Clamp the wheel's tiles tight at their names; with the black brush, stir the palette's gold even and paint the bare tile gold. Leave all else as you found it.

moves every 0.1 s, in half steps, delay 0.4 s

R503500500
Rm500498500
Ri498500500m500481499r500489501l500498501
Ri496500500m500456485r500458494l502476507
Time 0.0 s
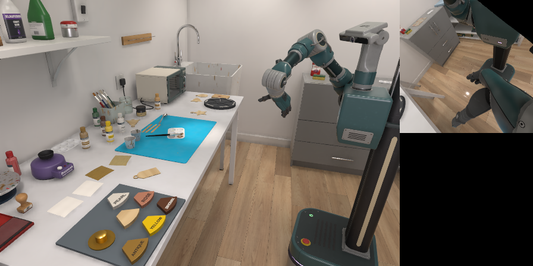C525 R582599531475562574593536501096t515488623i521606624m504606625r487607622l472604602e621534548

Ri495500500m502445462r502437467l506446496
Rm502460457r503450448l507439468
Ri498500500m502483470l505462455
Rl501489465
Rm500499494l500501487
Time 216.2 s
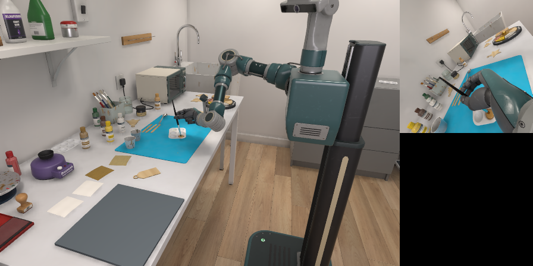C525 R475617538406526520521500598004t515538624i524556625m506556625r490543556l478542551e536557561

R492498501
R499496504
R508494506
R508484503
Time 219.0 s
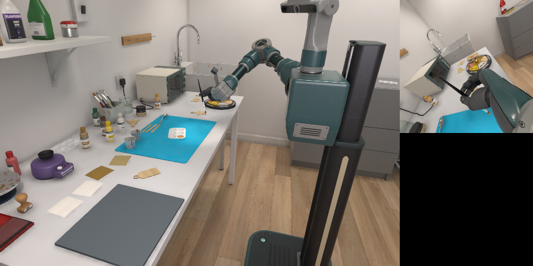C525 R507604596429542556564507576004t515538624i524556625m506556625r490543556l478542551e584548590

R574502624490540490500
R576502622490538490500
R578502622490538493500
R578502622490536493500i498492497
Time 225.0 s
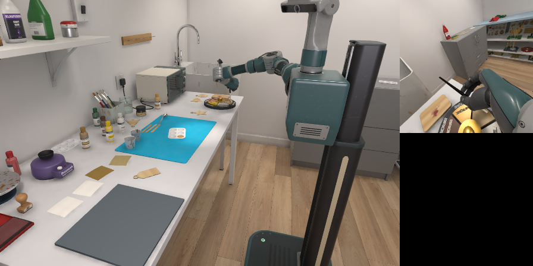C525 R550616673494564576600500509004t515537625i523556625m506556625r490543556l478542551e595562594

R500498527
R500498527
R500498527
R500492520
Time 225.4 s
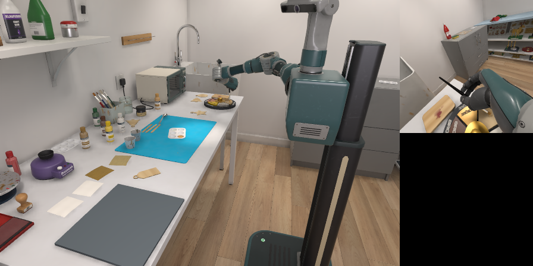C525 R549616679494565576600500508004t515537625i523556625m506556625r490543556l478542551e591562594

R501486508
R500484483
R499488452
R497494430
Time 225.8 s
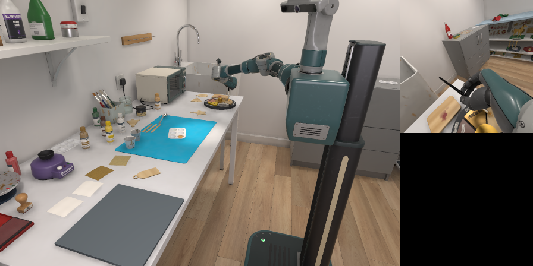C525 R549616684494565576600500509004t515537625i523556625m506556625r490543556l478542551e587563593

R497500425
R496506442
R499510472
R501512498
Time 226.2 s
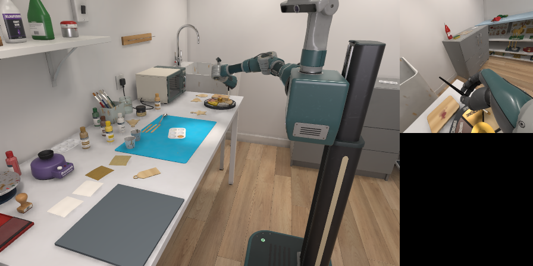C525 R548614677493564576600500509004t515537625i523556625m506556625r490543556l478542551e592562594

R500506517
R498498526
R498496529
R500498527
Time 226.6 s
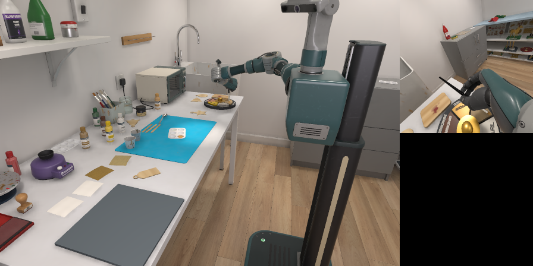C525 R548616670494564576600500509004t515537625i523556625m506556625r490543556l478542551e594562594

R500498527
R498496529
R498496529
R502494521
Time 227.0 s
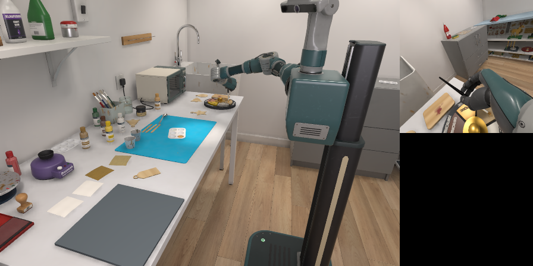C525 R547616677494564576600500508004t515537625i523556625m506556625r490543556l478542551e590563594

R501488508
R502482487
R501486463
R501494446e525484504
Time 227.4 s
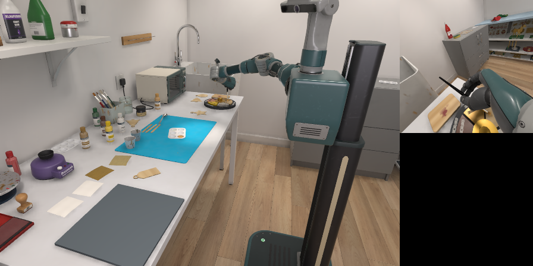C525 R546616683494565576600500509004t515537625i523556625m506556625r490543556l478542551e585564593

R499500442e525492504
R499506454e516500502
R501512478
R500510500
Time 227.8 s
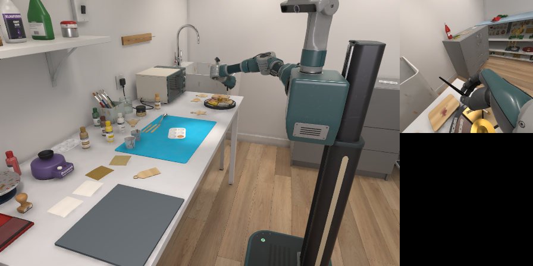C525 R546614677493564576600500509004t515537625i523556625m506556625r490543556l478542551e589561594

R498504516
R499500524
R500498527
R499496524
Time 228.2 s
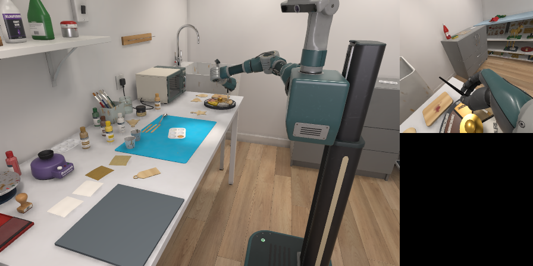C525 R546616672494564576600500509004t515537625i523556625m506556625r490543556l478542551e591562594

R499496524
R500498527
R500496527
R501492518
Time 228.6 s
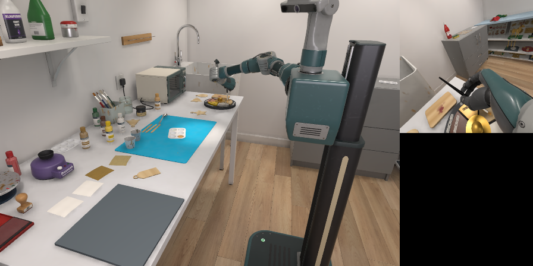C525 R545616678494564576600500509004t515537625i523556625m506556625r490543556l478542551e587562593

R501486506
R503486500
R502490497
hold
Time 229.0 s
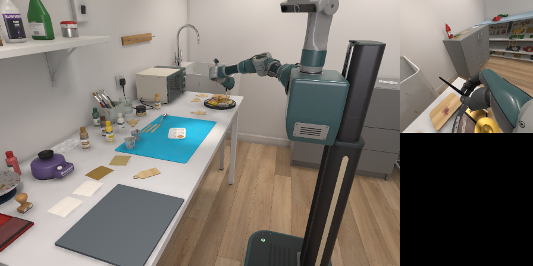C525 R545616684494565576600500509004t515537625i523556625m506556625r490543556l478542551e582564592

hold
hold
hold
hold
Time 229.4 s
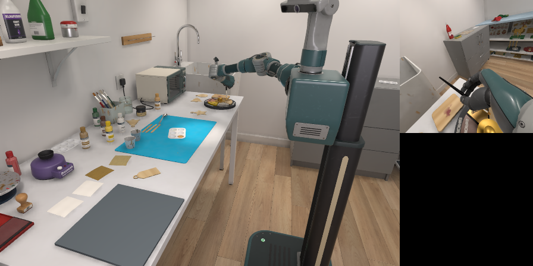C525 R545614684493564576600500509004t515537625i523556625m506556625r490543556l478542551e582563592

R504498495
hold
hold
hold
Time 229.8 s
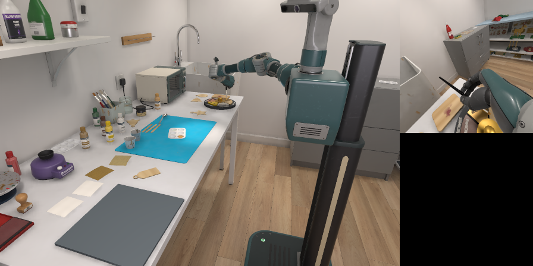C525 R545614684494564576600500509004t515537625i523556625m506556625r490543556l478542551e582563592

R498472486502498501500
R489450469502496501500
R471454433503490502500
R452474401505482504500
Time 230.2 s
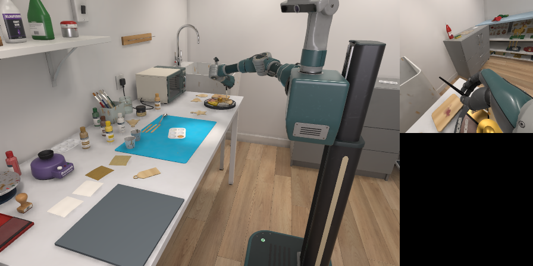C525 R545614684494564576600500509004t515537625i523556625m506556625r490543556l478542551e583563592

R440488380507476508500
R436494372508472509500e526490502
R435496371510470507500
R436496369510468507500
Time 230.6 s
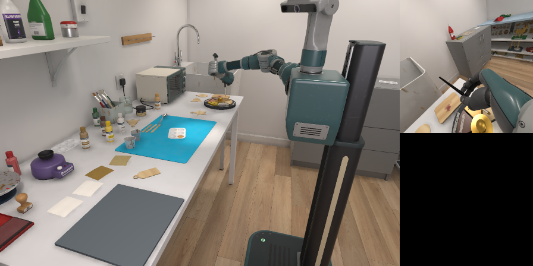C525 R540607675488563577599501514004t515537625i523556625m506556625r490543556l478542551e588559593

R436496369510466507500
R437496367508464509500
R437496367510462510500
R438498366510462510500e462490494
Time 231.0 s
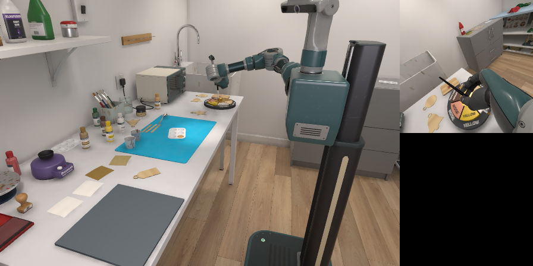C525 R524605645467556576593505537004t515537625i523556625m506556625r490543556l478542551e595557594

R438498366511462508500e452484491
R438496366511460508500
R441496365510462510500
R443496367510462510500
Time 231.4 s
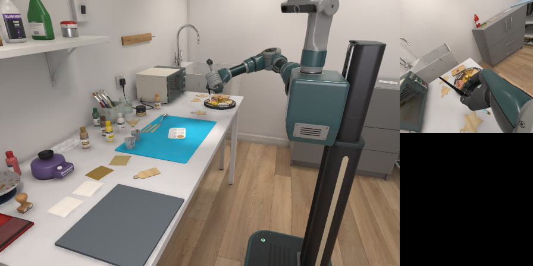C525 R511604617444548567579507561004t515537625i523556625m506556625r490543556l478542551e590556593

R444498368511464508500
R445498371511464508500e415494463
R443500369508466509500e411494455
R445504371508468509500e407490444
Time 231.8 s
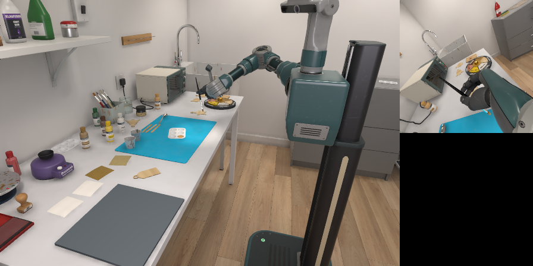C525 R497603588424539552559507581004t515537625i523556625m506556625r490543556l478542551e576554589

R447516375508470506500e401484428
R451528383508474506500e401482415
R459532401506480505500e419494424
R469530424505484504500e439496434
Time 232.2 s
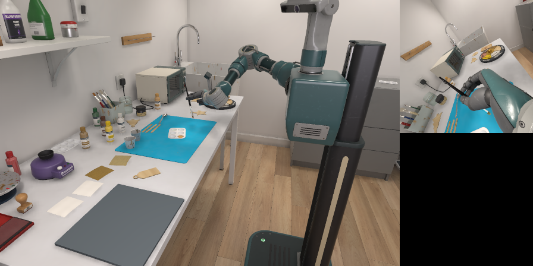C525 R485603560411531534537504593004t515537625i523556625m506556625r490543556l478542551e556553579

R484518458e466494459
Re488494483
hold
R503500500
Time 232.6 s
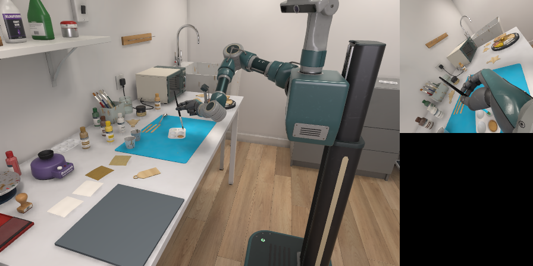C525 R476609539406526521522500598004t515537625i523556625m506556625r490543556l478542551e539551563

hold
hold
hold
hold
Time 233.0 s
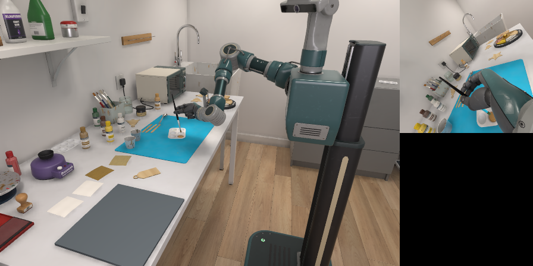C525 R475610537406526520521500598004t515537625i523556625m506556625r490543556l478542551e537550561

hold
R500500500
hold
hold
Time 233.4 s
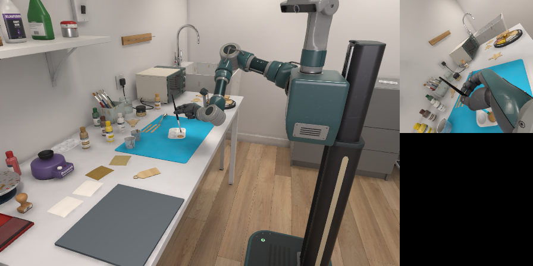C525 R475610537406526520521500598004t515537625i523556625m506556625r490543556l478542551e537550561

hold
R500512500
R498526503
R498528503
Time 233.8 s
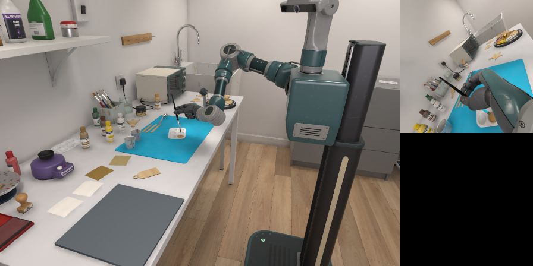C525 R475610537406526520521500598004t515537625i523556625m506556625r490543556l478542551e537550561

R498520499t500516494i499493497
R500514497
R498508499
R503504500
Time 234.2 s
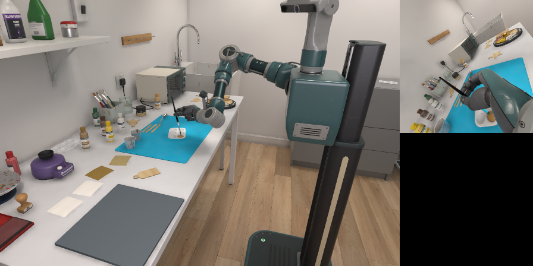C525 R474614538406526520521500598004t515537625i523556625m506556625r490543556l478542551e536553561

R506502499
R505500496
R502498494
R499494494
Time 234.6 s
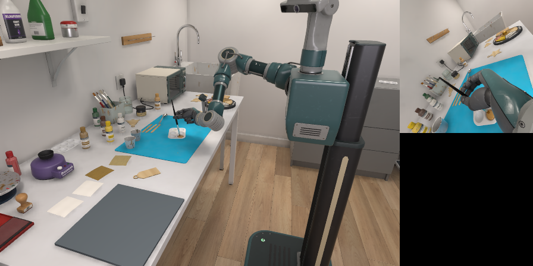C525 R474617538406526520521500598004t514537624i523556625m506556625r490543556l478542551e536555560

R498490499
R500484500
R503474500
R506452505500502500500
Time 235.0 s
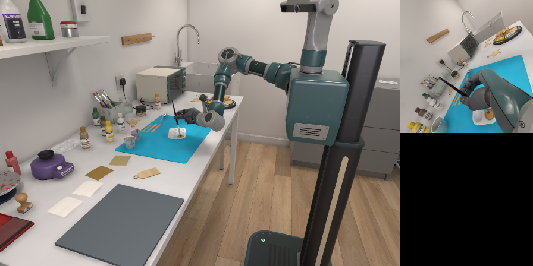C525 R474616538406526520521500598004t514537624i523556625m506556625r490543556l478542551e535555560

R512436517498506499500
R533442555497514498500
R556462595494522495500
R570482620492528494500
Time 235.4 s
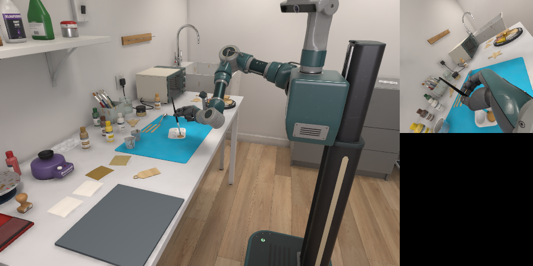C525 R475611539406526521522500598004t514537624i523556625m506556625r490543556l478542551e538551562

R573494625490532493500e594490568
R573500625490534493500e595496560
R572500627492538491500
R575502629490540490500
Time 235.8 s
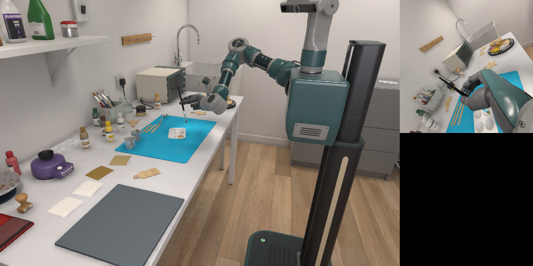C525 R485602557411531533535503593004t514537624i523556625m506556625r490543556l478542551e552544574

R577502631487540490500t502516494
R578502629487542490500
R576502628490542490500e590540530
R576502628490542490500e586550525
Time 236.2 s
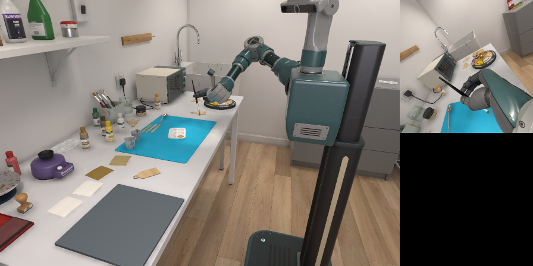C525 R500603586424539552559506581004t514537624i523556625m506556625r490543556l478542551e573545586

R580504630488542489500
R581502629490540490500e558536509
R581500629490540490500e548532506
R584504628490538490500e530522503
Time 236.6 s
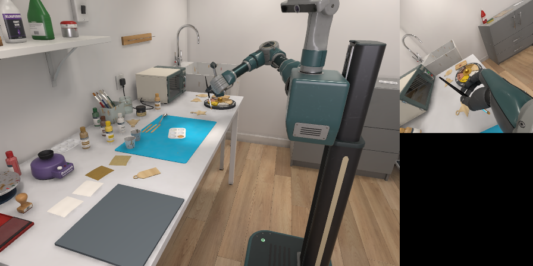C525 R517604615446549568581507559004t514537624i524556625m506556625r490543556l478542551e593552593

R582504627490536493500e517508500
R579504625492532494500e507508500
R578508619495528494500e493514502
R568510599496522495500
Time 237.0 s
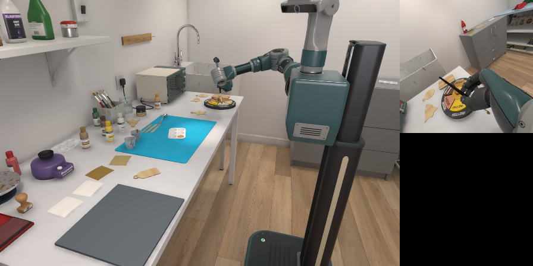C525 R535606643471559576594504533004t514537624i524556625m506556625r490543556l478542551e603559594

R552506574498516496500
R525500539
hold
hold
